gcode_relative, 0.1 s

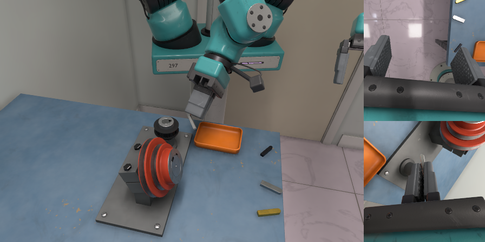R 579 -129 116, 57 -46 -68, 57 -38 73, 5. L 661 159 231, 49 -15 -86, -44 -90 -9, 94. Camera 1033 -188 484, -75 5 -66, 6 100 0

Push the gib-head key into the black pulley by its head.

T1 G91 G1 X-2.7 Y-3.1 Z3.6 A-2.8 B2.7 C1.1 S0.2
T2 G91 G1 X0.0 Y0.1 Z0.0
